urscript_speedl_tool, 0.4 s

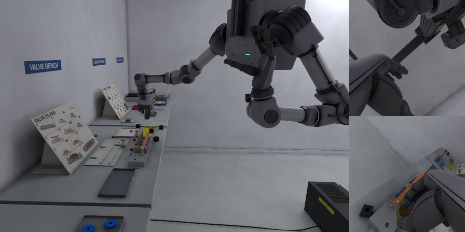R -171 382 1522, 0 100 0, 25 0 -97, 18, tips 15 29 124, 22 62 125, 5 62 125, -12 43 55, -28 40 51. L 195 -28 751, -78 -62 -4, -62 78 -3, 96, tips 15 12 123, 26 -105 124, 5 -106 125, -16 -106 122, -40 -102 103. Base. Camera 545, 0 24 97, 100 -1 0

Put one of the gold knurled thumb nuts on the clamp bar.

speedl(in_tool([-0.007, 0.127, 0.106, -0.01, 0.01, -0.67]), a=5) # right
rq_move(247) # right
set_thumb([0.000, 0.000, 0.000]) # right
set_index([0.000, 0.000, 0.000]) # right
set_middle([0.000, 0.000, 0.000]) # right
set_ring([0.000, 0.000, 0.000]) # right
set_little([0.000, 0.000, 0.000]) # right
speedl(in_tool([0.000, 0.000, 0.000, 0.00, 0.00, 0.00]), a=5) # left
rq_move(0) # left
set_thumb([0.000, 0.000, 0.000]) # left
set_index([0.000, 0.000, 0.000]) # left
set_middle([0.000, 0.000, 0.000]) # left
set_ring([0.000, 0.000, 0.000]) # left
set_little([0.000, 0.000, 0.000]) # left
set_base([0.000, 0.000, 0.000])
